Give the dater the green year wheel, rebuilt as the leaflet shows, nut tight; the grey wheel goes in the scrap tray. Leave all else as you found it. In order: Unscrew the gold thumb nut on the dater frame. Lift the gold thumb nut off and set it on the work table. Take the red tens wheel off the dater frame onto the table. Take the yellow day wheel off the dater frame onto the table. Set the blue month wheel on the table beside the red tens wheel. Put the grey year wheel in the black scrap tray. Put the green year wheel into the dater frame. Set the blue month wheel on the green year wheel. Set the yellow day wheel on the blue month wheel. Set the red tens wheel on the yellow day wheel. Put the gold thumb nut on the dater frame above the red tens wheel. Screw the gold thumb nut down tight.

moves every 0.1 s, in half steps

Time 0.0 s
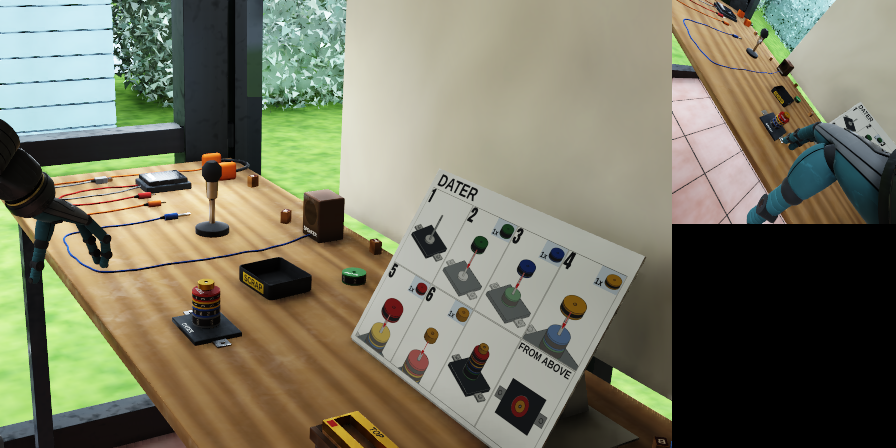C519 R413627546500600500571500570081t513490603i520589604m505590605e331607560

R502500501
hold
Ri501500500
Rm501500500
Ri502500500m502500500
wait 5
R502494501
R502482501e500484500
R501466503e500466500
R501450503e500450500
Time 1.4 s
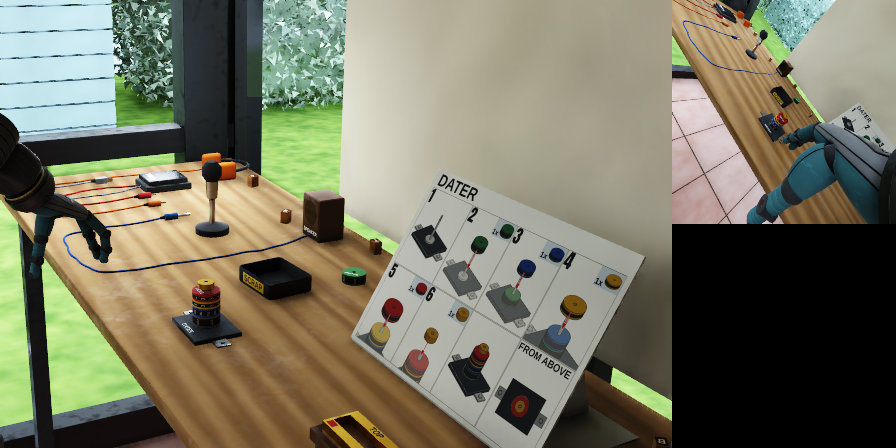C519 R413624546500600500571500570081t513490603i520589604m505590605e332605560

R502436501e506446502
R502438501e506446502
R502442501e504448501
R500450500e500448500
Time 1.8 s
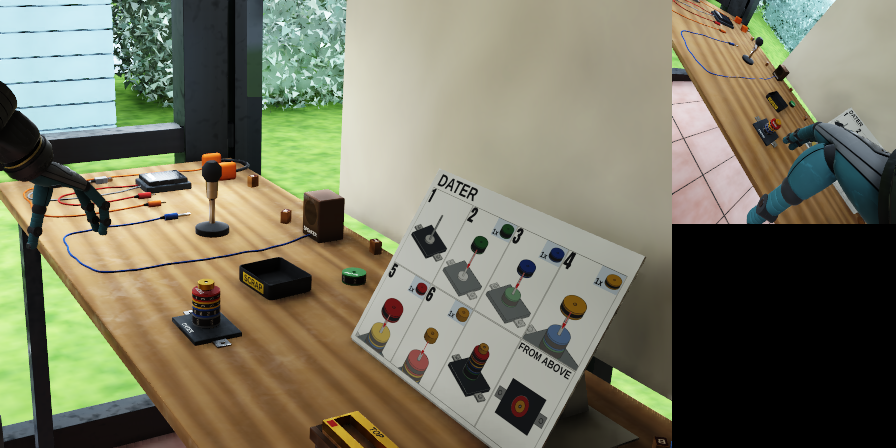C519 R413614546500600500571500570081t513490603i520589604m505590605e332596560

R502448501e500448500
R502450501e498448499
R502452501e498448499
R502460501e493450497
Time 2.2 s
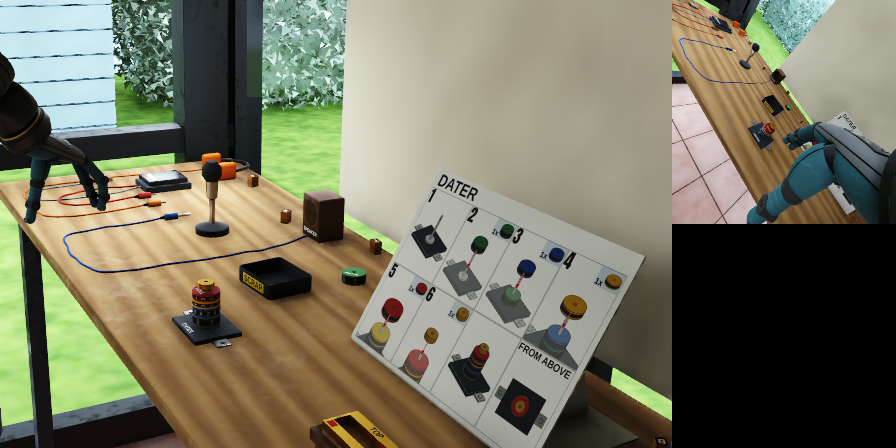C519 R413605546500600500571500570081t513490603i520589604m505590605e332587560

Re493464497
hold
hold
hold
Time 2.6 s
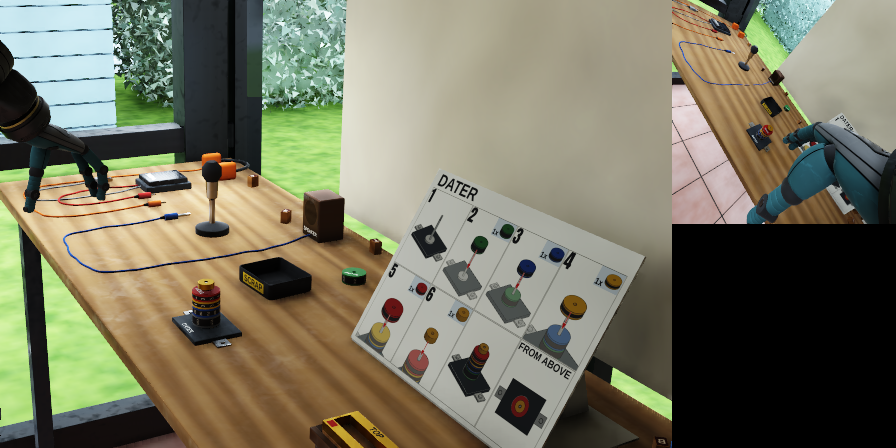C519 R413602546500600500571500570081t513490603i520589604m505590605e331582559

R512502513500516500500t500501500i500496501m500498500
R524508527500530500500t500507501i500490501m500493500
R533514537500542500500t500512501i500486501m500488500
R537516541500546500500t500515501i500488500m500488500
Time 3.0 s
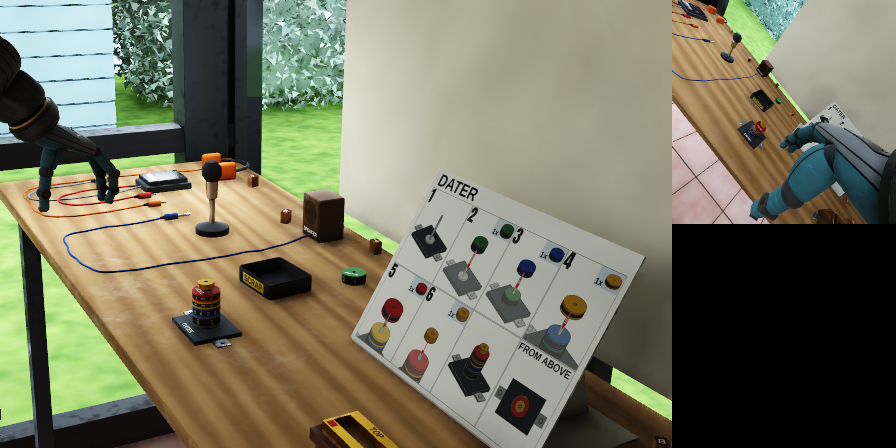C519 R416604550500600500582500557068t513499605i520577606m505581605e329583560

R537516541500546500500t500512500i500496500m500488500
R537514541500546500500t500505500i500496500m500495500
R537514541500546500500t500503500m500495500
R537516541500546500500t500509500i500496500
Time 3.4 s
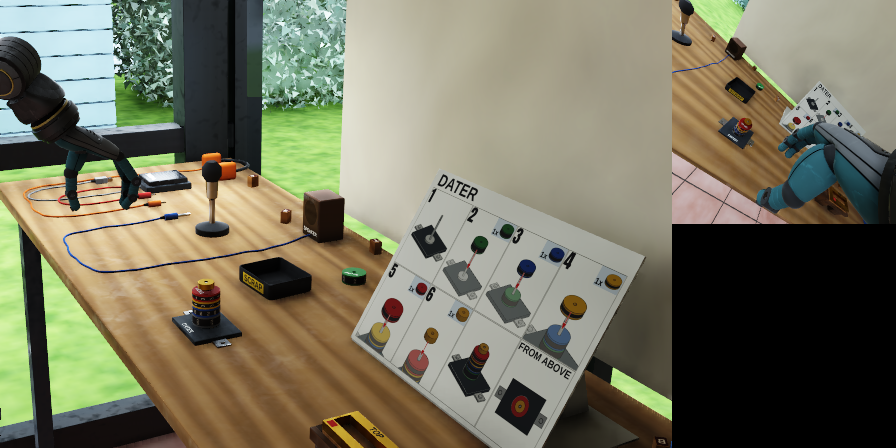C519 R423607557499600500595501532052t513507605i520572606m505572605e326583561

R537516541498546499500t500502500i500499500m500498500
R537516541499546497500t500507500i500497500m500496500
R537516541501548498500t500497500i500500499m501500500
R537516541501548498500m500501500
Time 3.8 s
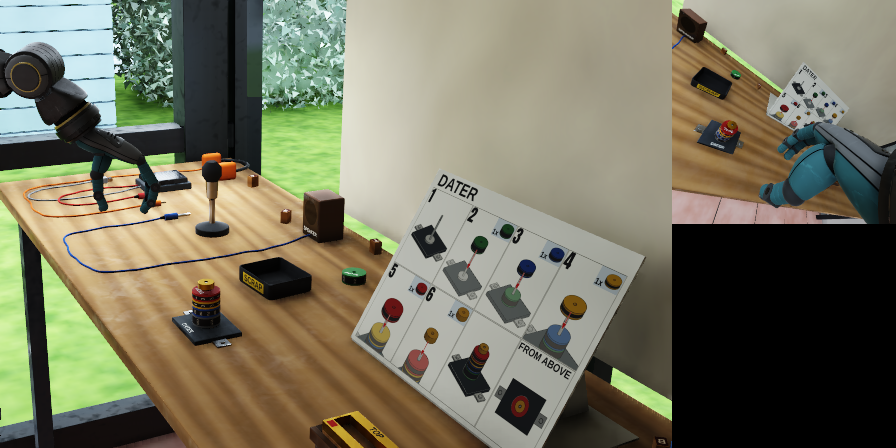C519 R428609563500600500600500508045t513512605i520569605m505569605e327582565

R537516541500548500500i500501500
R536516540500546500500
R536516540500546500500
R536516540500546500500
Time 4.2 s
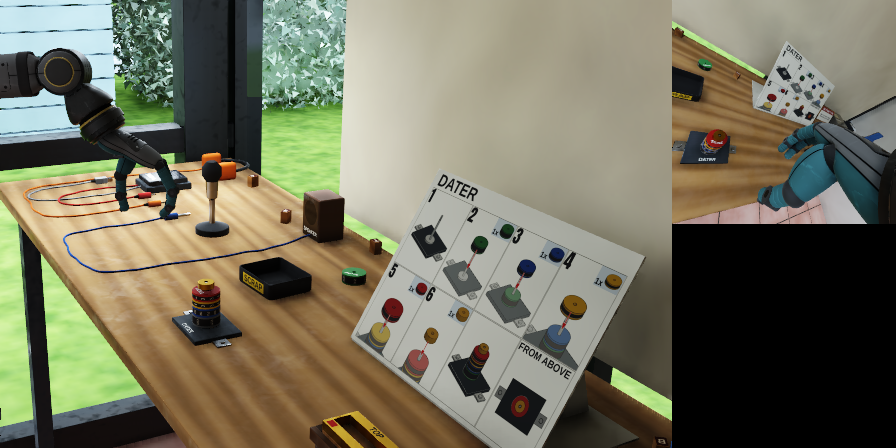C519 R435613570500600500597500477050t513508605i520570605m505571605e332581568

R537516541500546500500
R537516541500546500500
R538516539501546498500
R536518538501548498500
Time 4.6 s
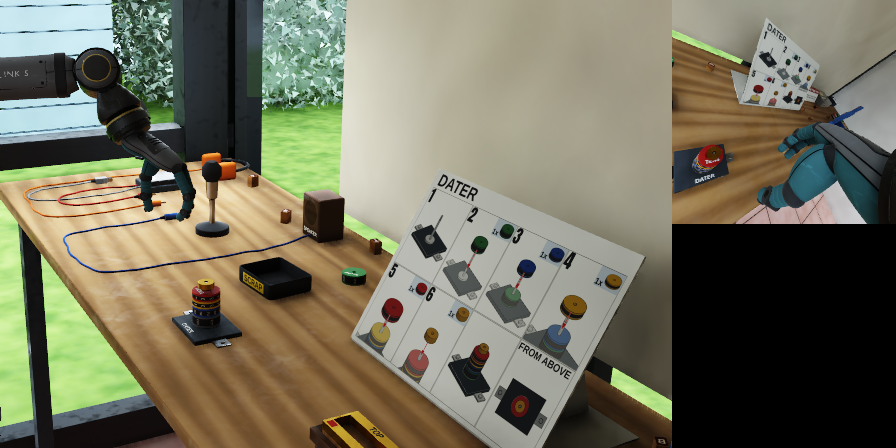C519 R441615577500600500587500451050t513508605i520570605m505571605e340581572

R536520538501548498500
R535524538500548500500
R535526538500546500500
R531530536500546500500
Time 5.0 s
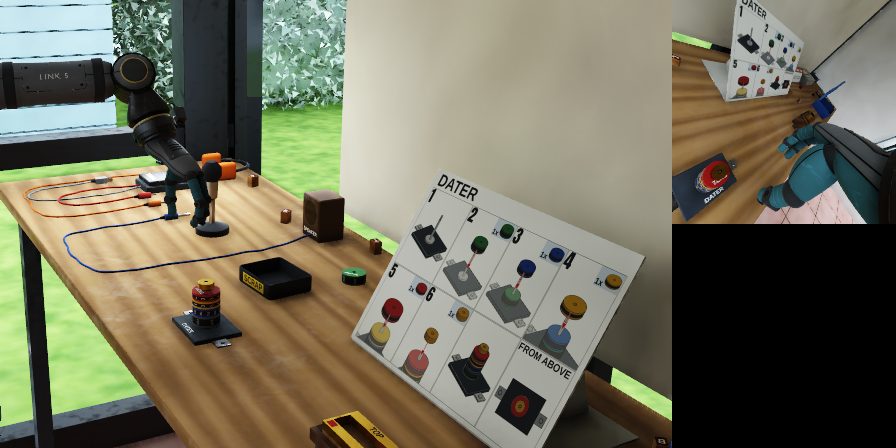C519 R447619584500600500570500428050t513508605i520570605m505571605e352583576

R530534533500546500500
R527538530500546500500
R524544525500546500500
R520546521500546500500
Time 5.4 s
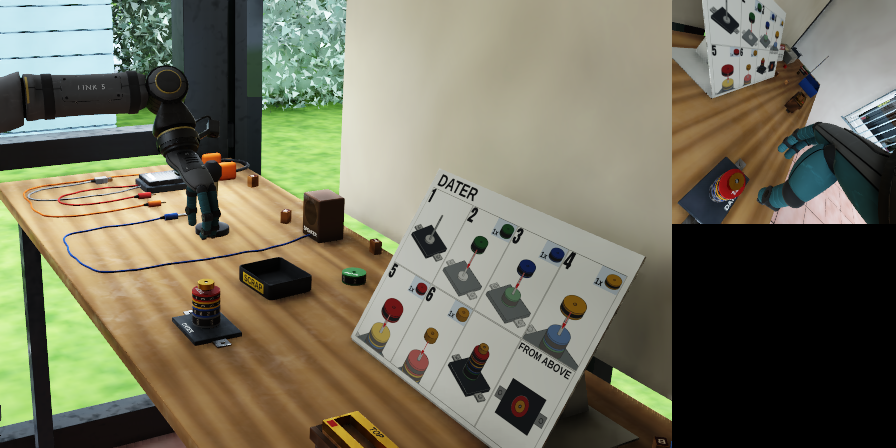C519 R452626589500600500547500412050t513508605i520570605m505571605e363587581

R516550515500546500500
R513552512500544500500
R508552507500536500500
R503548503500526500500
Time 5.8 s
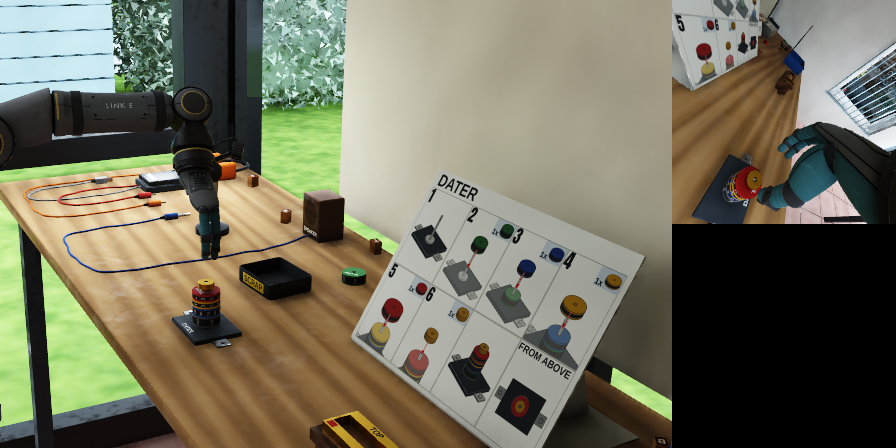C519 R454635591500600500524500403050t513508605i520570605m505571605e372593586

R500532500500516500500
hold
hold
hold
R498514499t500503500i500497500m500497500
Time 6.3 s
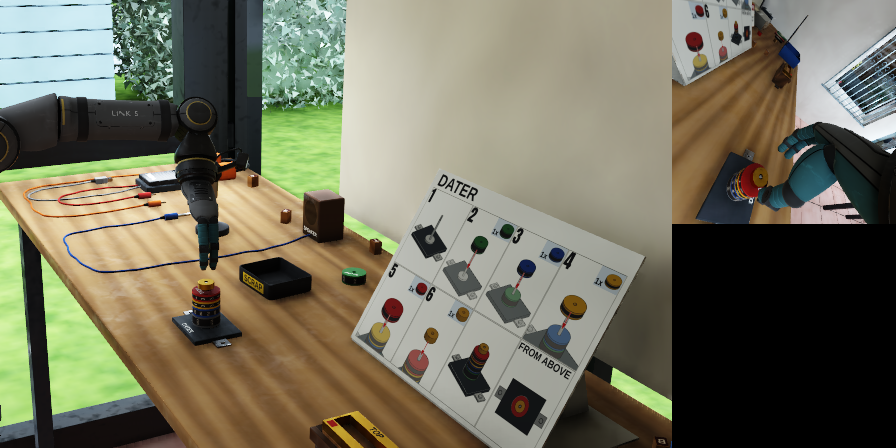C519 R454638591500600500519500402050t513508605i520570605m505571605e373594587

R496528499t500505500i500495500m500495500
R494540498i500495500m500495500
R496542499t500504500i500495500m500495500
R498538499t500501500i500499500m500498500
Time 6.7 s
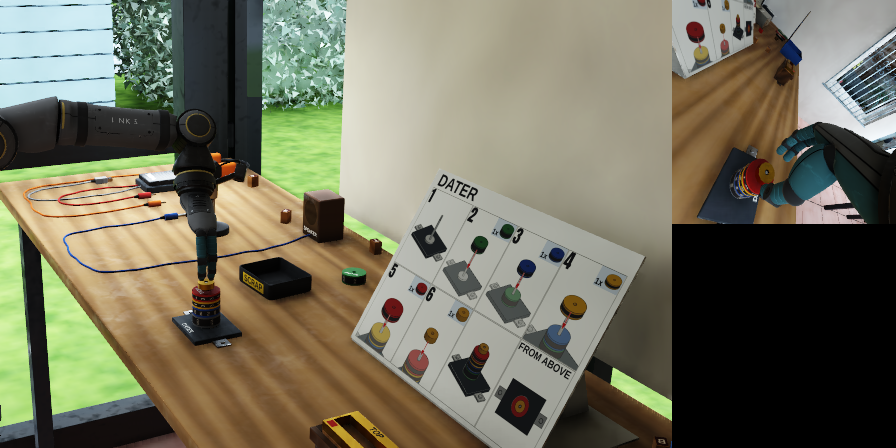C519 R453644590500600500519500402040t513513605i520565605m505566605e372594587

R500530500t500508499i500496500m500496499
R502518501t500501500i500498500m500498500
Rt500504500i500495500m500495500
Rt500504500i500495500m500496500
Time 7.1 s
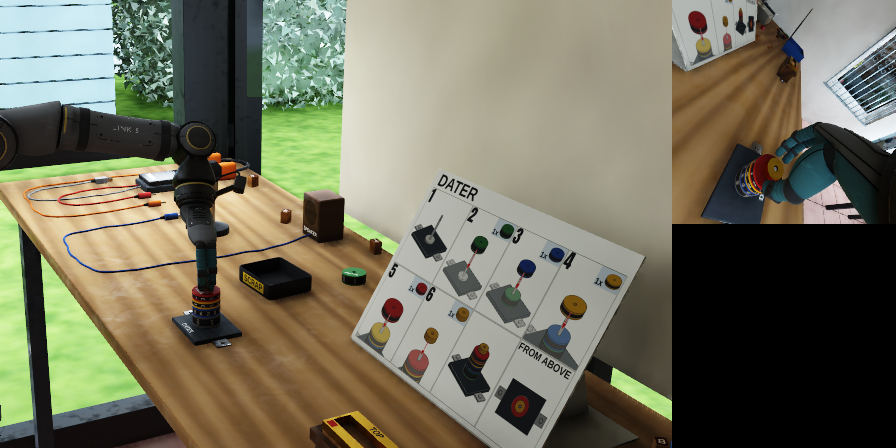C519 R453648590500600500519500402033t513517605i520561605m505562605e373594587

R500500500i500495500m500495500
Rt500504500i500495500m500495500
Rt500504500i500495500m500495500
Rt500504500i500499500m500495500
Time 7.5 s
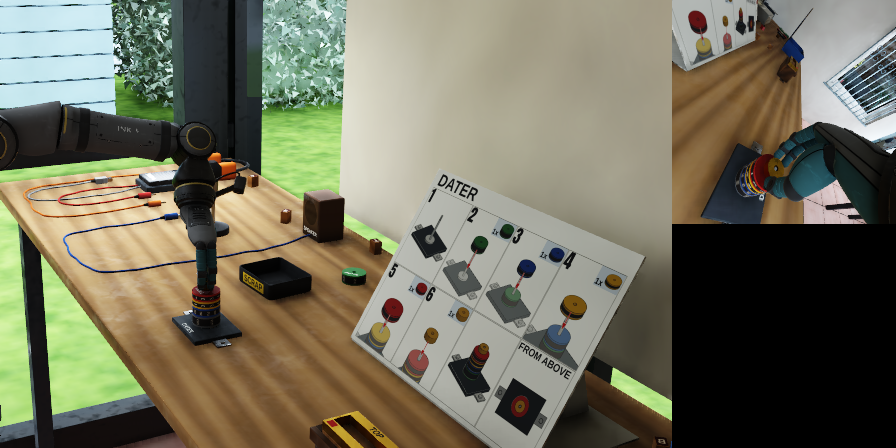C519 R453648590500600500519500402023t513521604i520557606m505556605e373594587

Rt500502500m500495500
Rt500508498i499494498m500497498
Rt502520493i498487496m500491496
Rt502525490i498485495m500489494
R500500500498494499500
R500500500498470499500t502523491i498485495m499488495
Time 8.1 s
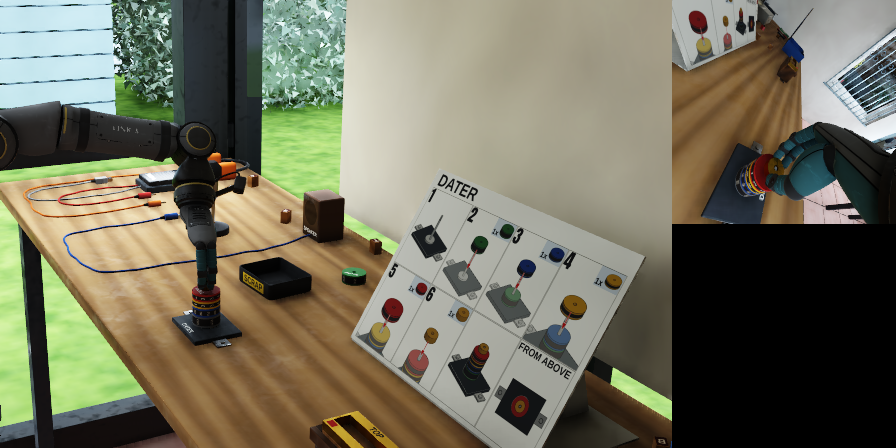C519 R453648590500600500520500402018t513525604i520555605m505554605e373594587

R500500500500442500500
R502500501500422500500t502524490
R502500501500414500500t501528488i497483494m500487494
R504500501500412500500t499531486i497481493m501486493
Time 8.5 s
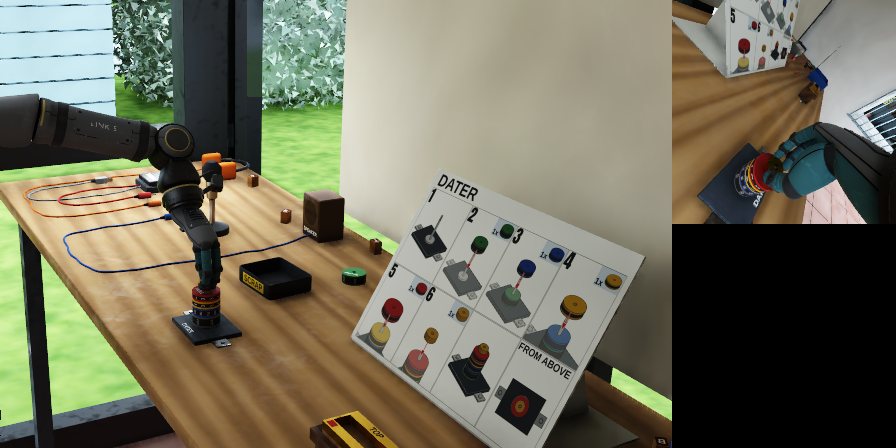C519 R453648590500600499555500417016t519525604i520555605m503552604e364588582

R503500503500410500500t497532484i498480492
R505500504500410500500i498479492
R504500506500410500500t494532484
R502502505502406501500
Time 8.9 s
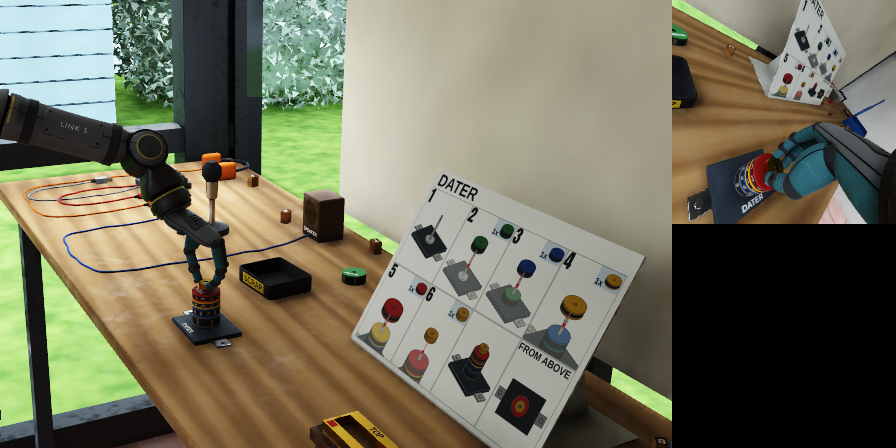C519 R453648590500600499590500456016t513526604i521555605m505554605e355584577

R501504503502400501500t501530486i497481493m499482491
R498506499500398500500t507526487m498482491
R499506497500396500500t509526487i497484494
R501506498500394500500t508526487
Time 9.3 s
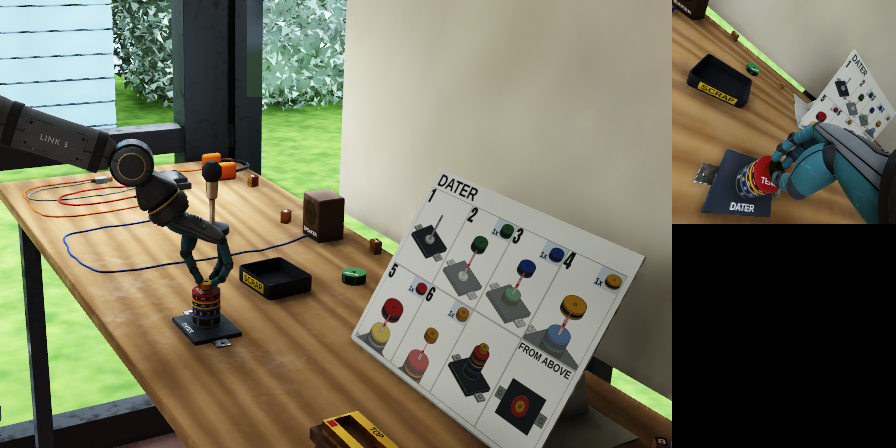C519 R453648590500600500599500514009t509531602i522550604m503554605e352583573

R501508498499386502500
R500508500500380500500
R500508500502374501500e580532461
R500508500502372501500
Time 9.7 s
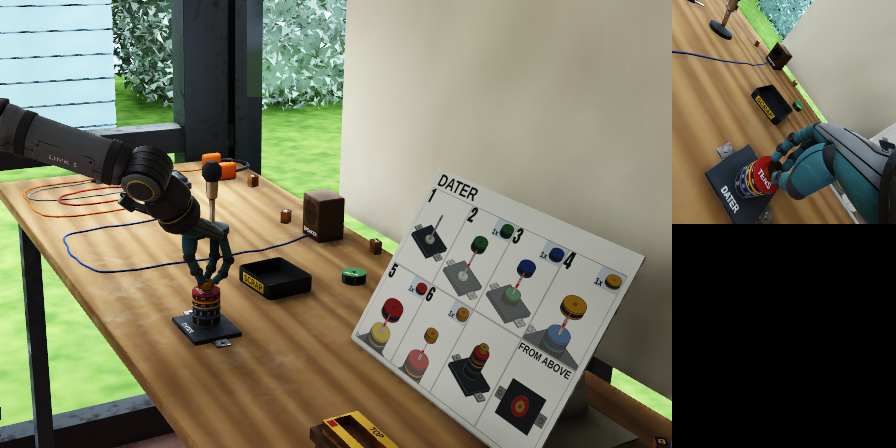C519 R453648590500600499567500574008t509530602i522549604m502552605e361585568

R502508501501372503500
R500506500499386502500
R500506500499424502500
R500504500500462500500t507526487i496489495m503487493
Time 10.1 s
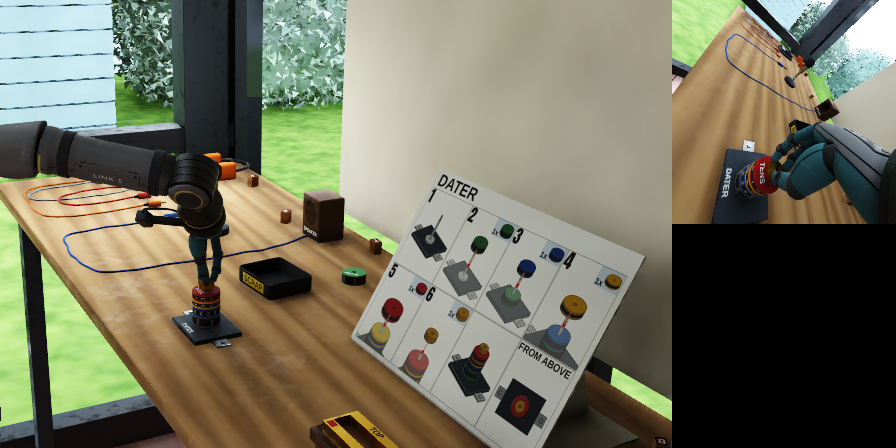C519 R453647590501600499507501600008t509530603i522549604m502552604e376595563

R500502500t505515494i497495498m503493496
R500500500t504498500i498506500m502503499
Rt503488502i499511501m501509501
Rt504486502i500512501m501509501
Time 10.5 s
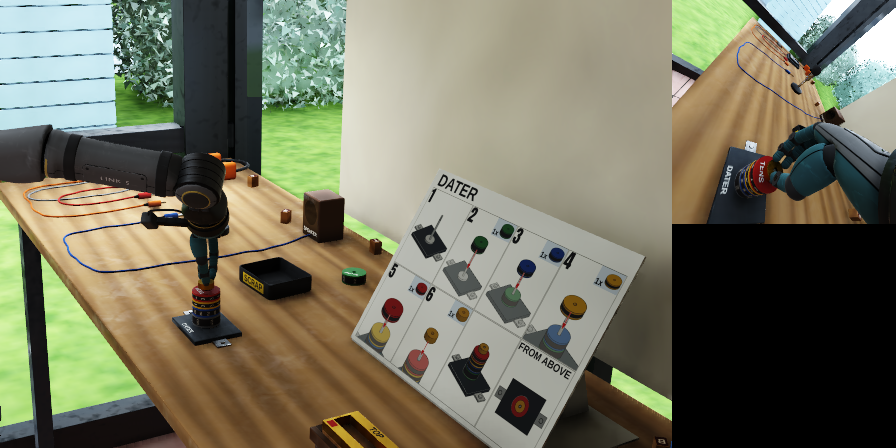C519 R453647590501600500501500600014t511528603i520554604m504555604e377596563

Rt503485502i500511501m501507501
R500502500501500503500t502488501i499504500
Rt500498500i499500500
Rt499502500
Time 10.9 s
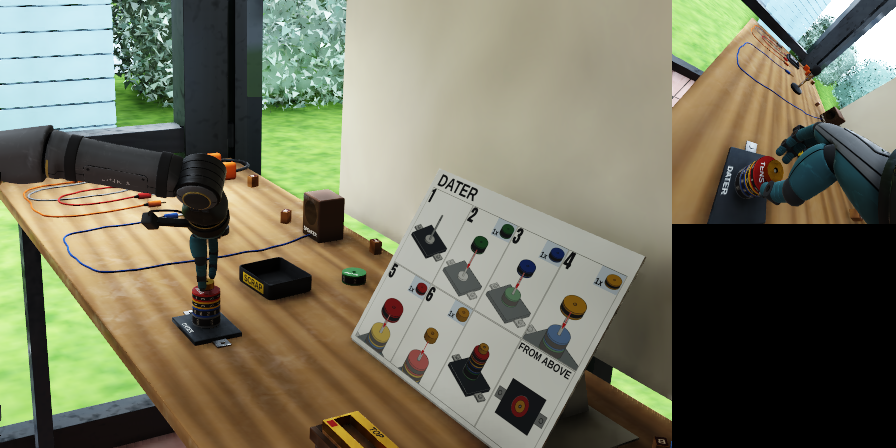C519 R453647590500600500501500600036t514514605i520563605m505562605e378596563

R500500500500512500500m500499500
R500500500500552500500
R500500500500594500500
R500500500500622500500
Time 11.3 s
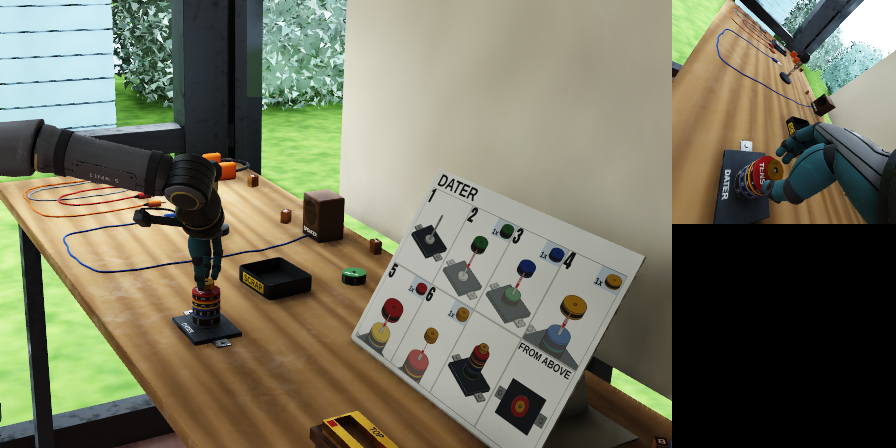C519 R453648590500600500526500597033t513516605i520562605m505561605e372591564

R499500502500630500500
R500500500500628500500
R500500500500624500500
R500502500501616498500
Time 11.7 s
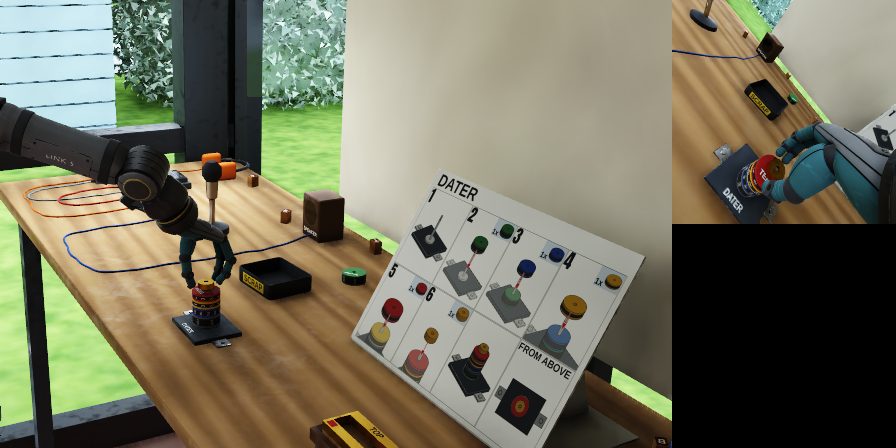C519 R453648590499600500586501552033t513516605i520562605m505561605e356584570

R501502503499608497500
R501502503499604497500
R503502503498606499500
R504500501499612497500
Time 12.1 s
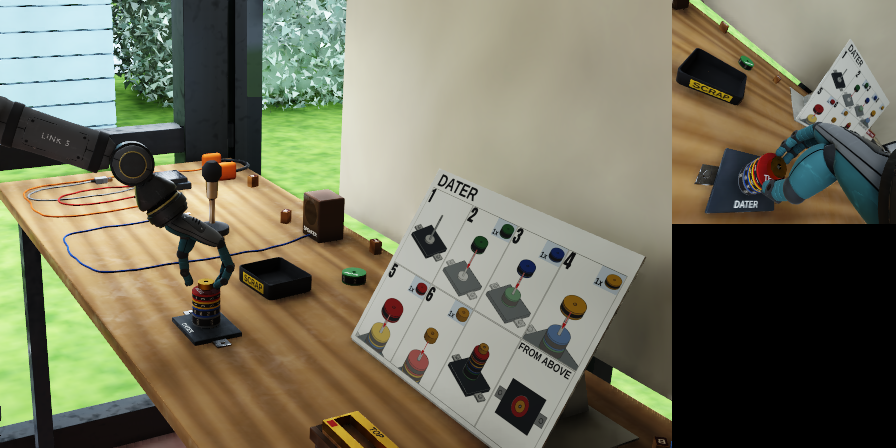C519 R452649590499600500600501491033t513516605i520562605m505561605e352583574

R504500500499620497500
R504500500499628497500t500503500i500498500m500497500
R503500499498632499500t500505500i500496500m500495500
R502500501498628499500t500505500m500495500
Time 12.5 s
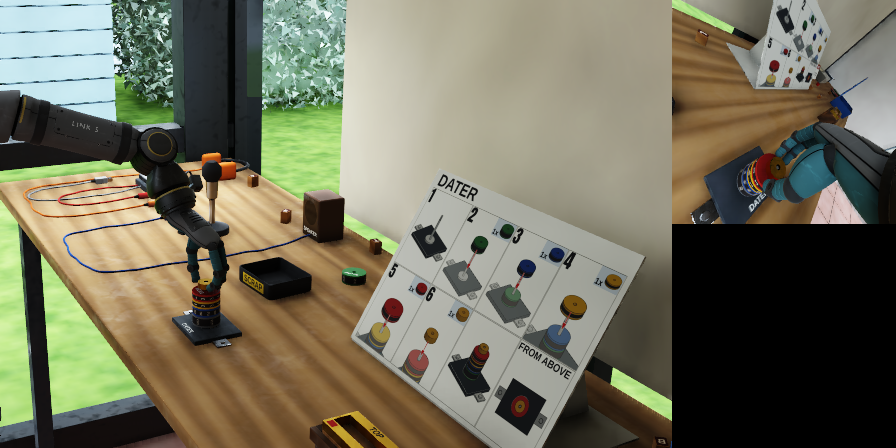C519 R453649590500600500568501426028t513519605i520560605m505559605e361586580

R500500500498590499500t500505500i500496500m500495500
R499502502498548499500t500505500i500496500m500495500
Rt500502500i500496500m500500499
R500500500500496500500i501500500m500499499
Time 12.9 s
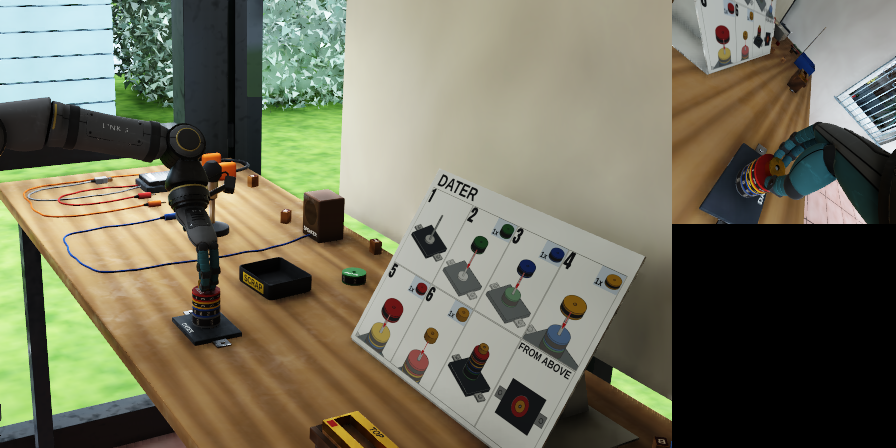C519 R453649590500600499533499406022t513522605i520556605m505556606e369591586

R500500500502456501500t500506498i500499499m500496498
R500500500502414501500t501511497i499496499m500493498
R500500500500382500500t501514496i499494499m500492498
R500500500500372500500t501511497i499495499m500494498
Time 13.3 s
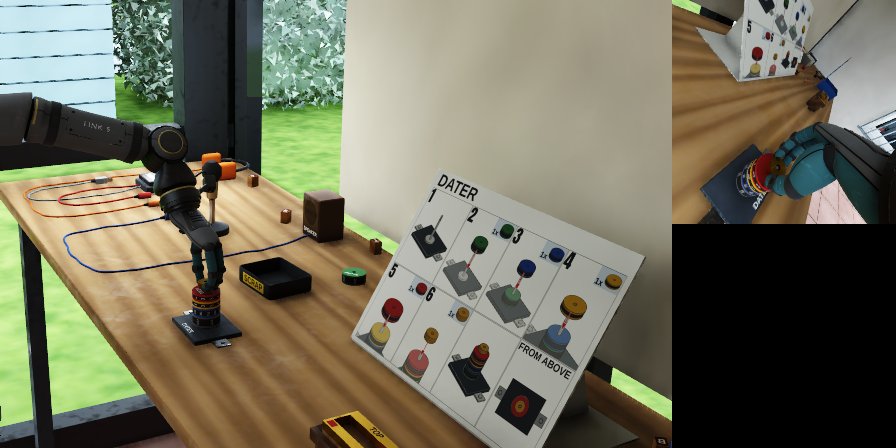C519 R453649590500600500567500426019t513524604i520556605m505555605e361586581

R499500502500374500500t500509498m500495499
R499500502500380500500
R499500502500388500500t500510497m500494498
R501500503500394500500t500511497i499493498m499493497
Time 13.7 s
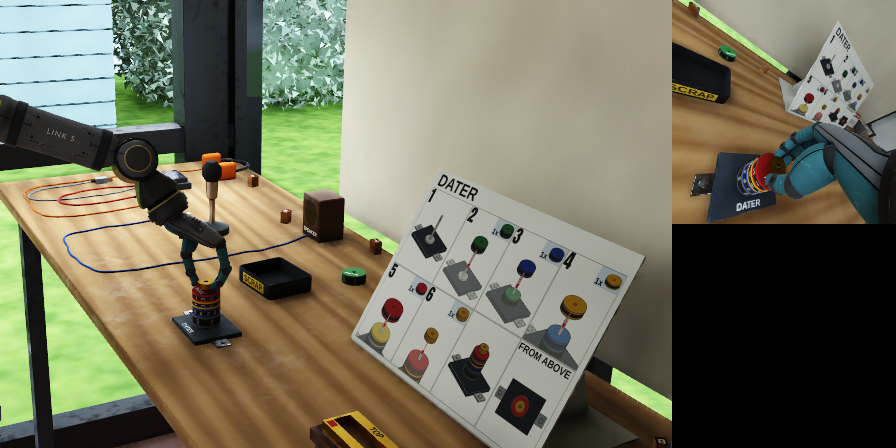C519 R453649590499600500598501482019t513524604i520557605m506556606e352583574

R501500503500396500500m499492497
R501500503500390500500
R501500503502384501500
R501500503502376501500e569524463
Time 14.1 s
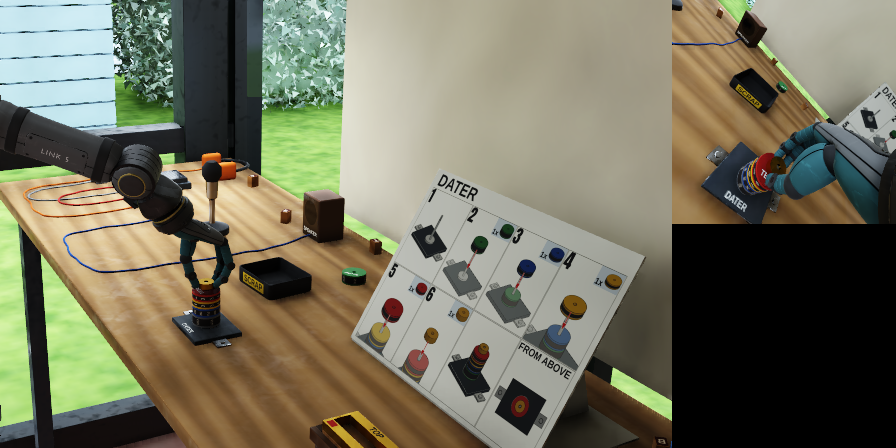C519 R453649590499600498590501543019t513525604i519557605m505555605e356584571

R500498504504370501500
R500498504502366501500
R499500504504368501500
R497500501502402501500t500513496m501494498
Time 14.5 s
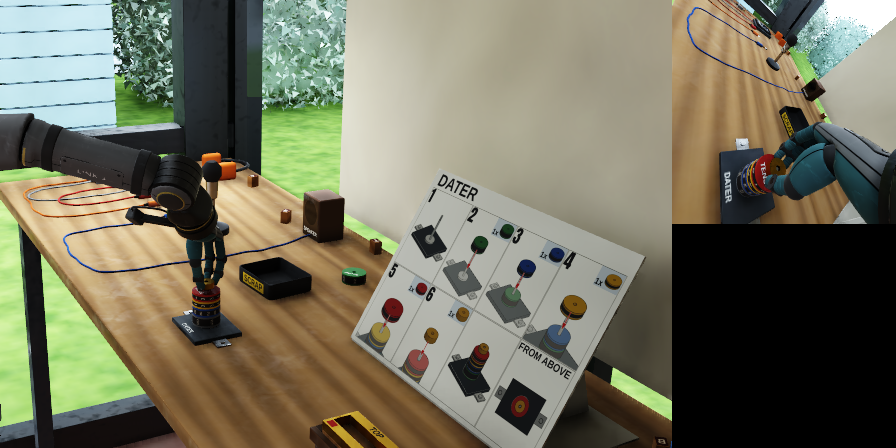C519 R453649590500600499526501597019t513523605i519555605m504554605e372591564

R497500501502444501500t500512497i500496499m501496499
Rt500505499i500498500m500498500
R497500501499498502500t501500500i500501500m499500500
R499500502499534502500t501499500i500501500m499501500
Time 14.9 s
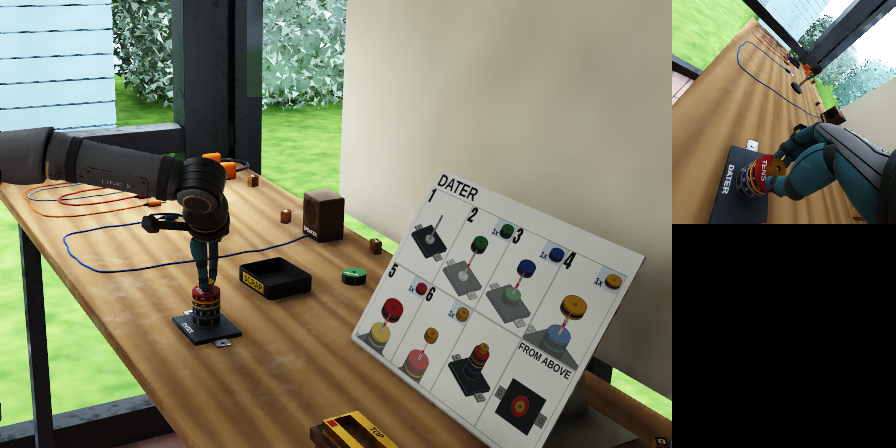C519 R453649590500600500502500600021t512522605i519556605m505555606e378596563

R499498502499578502500t501498500i500502500m500502500
R497498501500614500500t501498500i500503500m500502500
R498496499500630500500t500496500i500505500m500505500
R498498499500630500500i500503500
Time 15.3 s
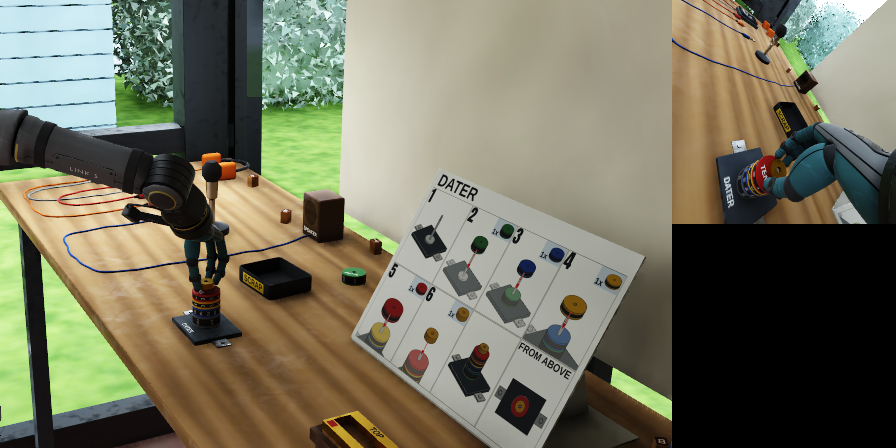C519 R453649590499600500554501584027t513519605i519559605m504558606e365587566

R500498500500626500500m501504500
R502498501499618497500
R502498501499610497500i500501501
R501498503499606497500
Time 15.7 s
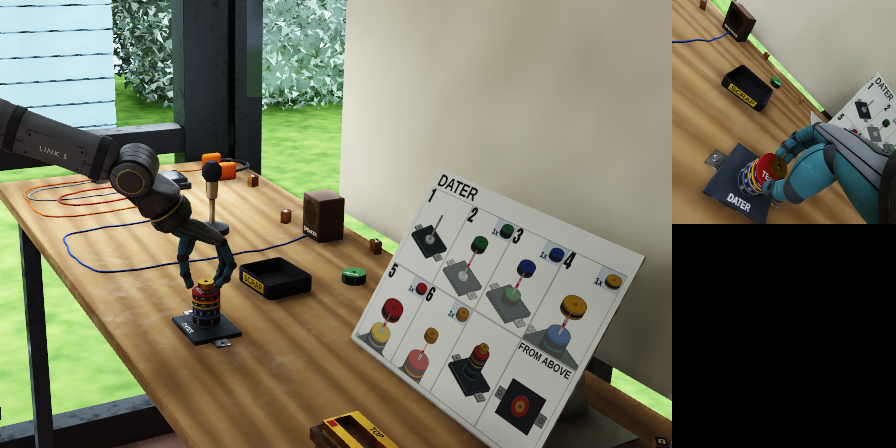C519 R452649590499600500596501527032t512517605i520561605m505561606e353583572

R501500503501606498500i500501500
R504500501499610497500
R504500500499616497500
R504498500498624499500t500502500i500499500m500499500
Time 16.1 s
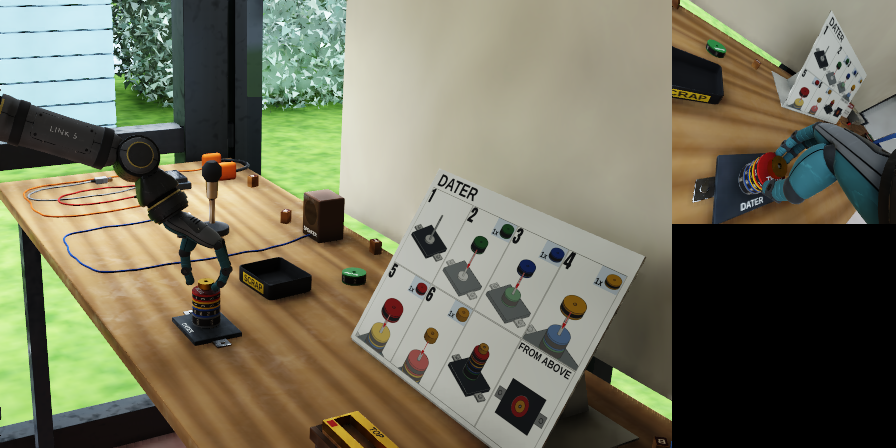C519 R452649590499600501593501464033t512517605i520562605m505562606e354583576

R504498500498630499500t500506500i500495500m500494500
R504500500498634499500
R502500501498608499500t500506500i500495500m500494500
R499502502498564499500t500505500i500495500m500494500
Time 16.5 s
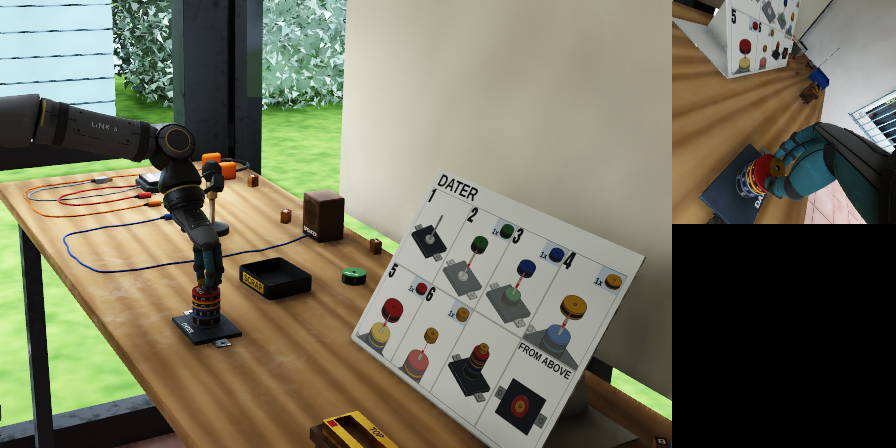C519 R453649590500600500544500410023t512522605i520557605m505556606e367590584

Rt501500500i500495500m500499500
R500500500499506502500t501504499i500499500m500497499
R500500500499474502500t501509497i500497498m500495497
R500500500500430500500t501514496i499495498m500492497
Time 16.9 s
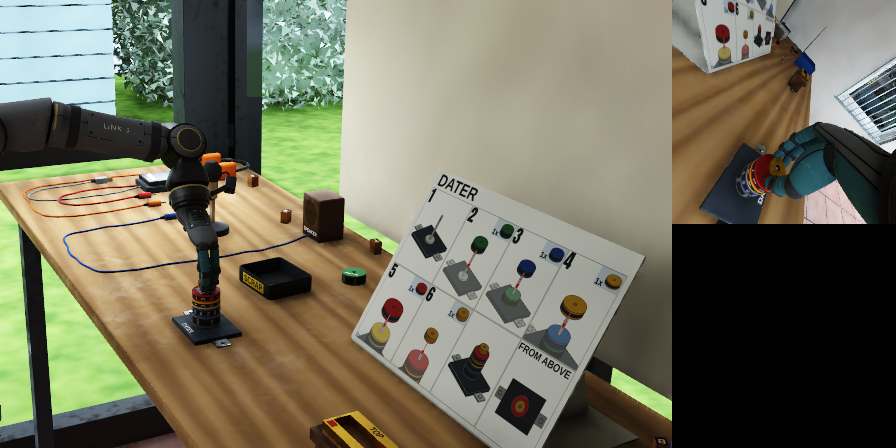C519 R453649590500600500536500407020t512523605i520556605m505556606e369591585

R500500500500392500500t501512496m500493497
R499500502502372501500t501512497
R499500502500372500500
R497500501502376501500t500512497i499494499
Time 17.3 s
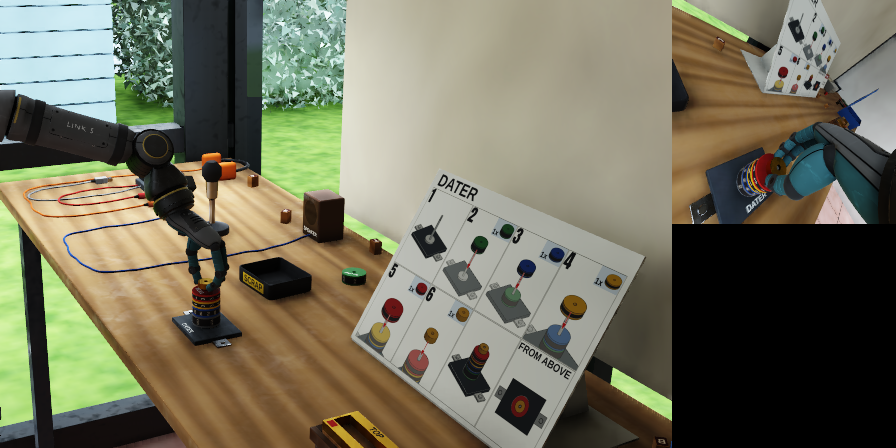C519 R453649590499600500587501451019t513524604i520556605m506556606e356584577

R499500502500382500500t500512496m499492497
R499500502500390500500t500512497i499493498
R500500500501394498500t500511497
R502500501503392499500m500491497
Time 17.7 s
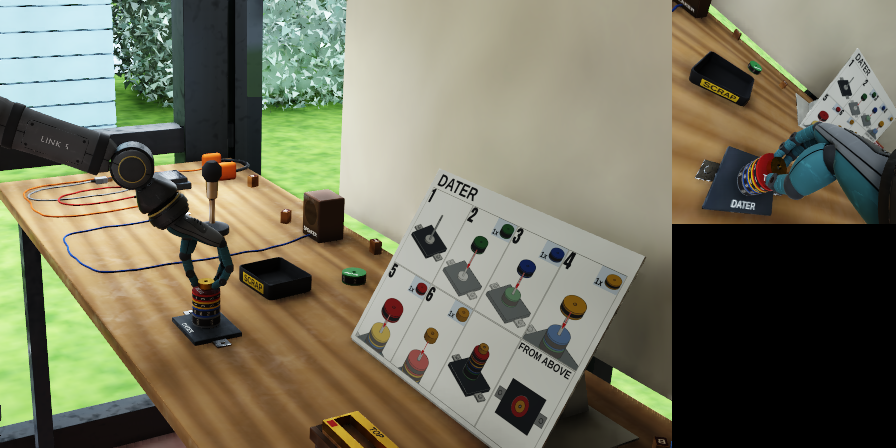C519 R453649590499600499599501516019t513525604i520556605m505556606e352583573

R502500501502386501500
R501500503502378501500e565522466
R501500503502372501500
R501498503504368501500
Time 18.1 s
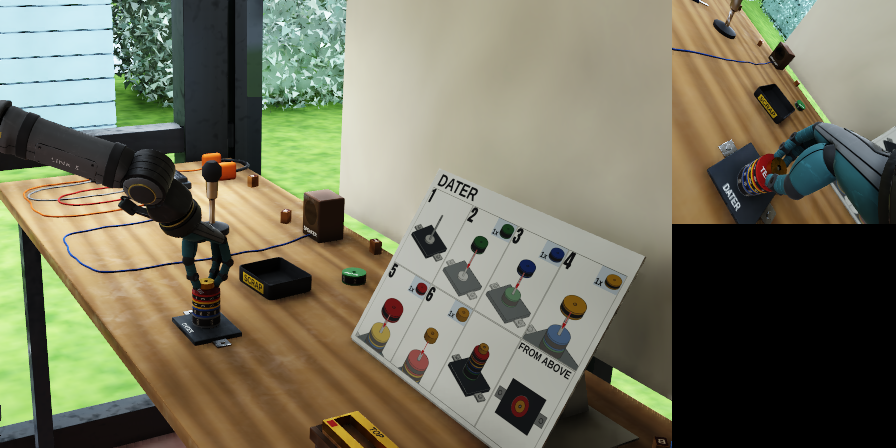C519 R453649590500600498566501575019t513524604i520555605m505556606e362586568

R499500502504366501500
R499500502502390501500t499513496
R499500502502432501500
Rt500507499i500498500m500497499
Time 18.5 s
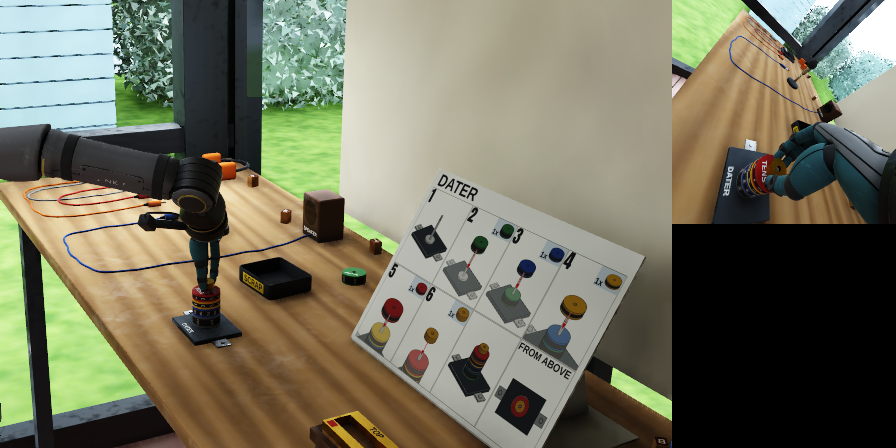C519 R453649590500600500505500600019t512523604i519554605m505555605e377595563

R499500502500492500500t501500500i500501500m499500500
Rt501499500m500501500
Rt501499500i500502500m500502500
Rt500499500i500503500m500503500
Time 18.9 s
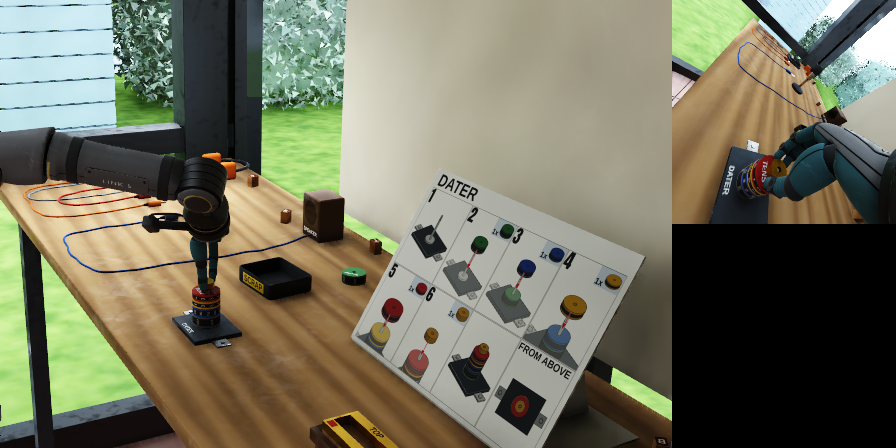C519 R453649590500600500501500600023t513521605i519556605m505556606e378596563

Rt500498500i500503500m500503500
Rt500496500i500504500m500505500
Rm501504500
hold
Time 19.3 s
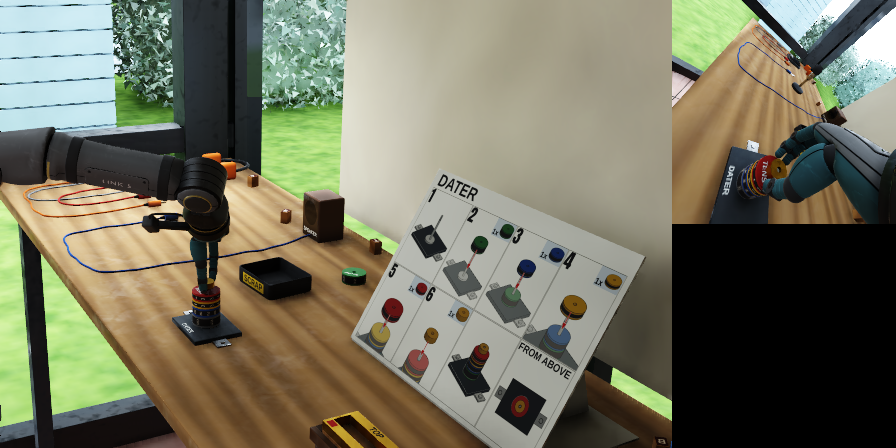C519 R453649590500600500501500600029t513518605i520559605m505560606e378596563

R500498500500524500500
R500498500500566500500i500501501
R500496500500606500500
R498496499500626500500i500501500
